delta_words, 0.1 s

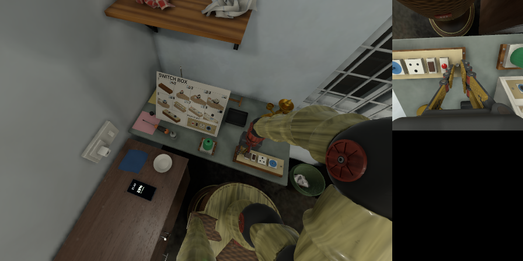R 252 782 268, 0 100 0, -94 0 33, 17. Base. Camera 851, 0 89 45, 100 0 0

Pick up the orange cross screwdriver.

R left 11 up 12 away 2 ccw 2 open 35 B500500500
